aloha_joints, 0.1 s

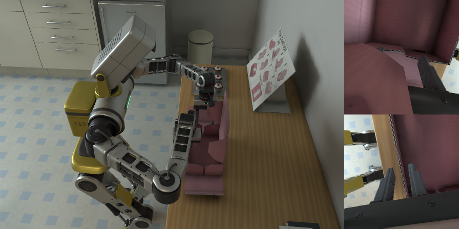R joints 86 35 -87 120 -91 75 -9, 350 -31 99, 0 30 -95, 100 6 2, 25. L joints 63 43 -59 108 82 -93 150, 426 135 85, 2 -27 -96, -100 -2 -1, 60. Torso joints 369. Base. Camera 377 -956 1140, -7 73 -68, 100 9 -1
[1.102, 0.758, -1.034, 1.887, 1.439, -1.617, 2.613, 0.55, 1.504, 0.614, -1.516, 2.095, -1.582, 1.311, -0.158, 0.23, 0.369, 0.000, 0.000, 0.000]

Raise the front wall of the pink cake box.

[1.090, 0.753, -1.050, 1.877, 1.426, -1.614, 2.606, 0.57, 1.570, 0.584, -1.492, 2.060, -1.541, 1.387, -0.260, 0.23, 0.368, 0.000, 0.000, 0.000]
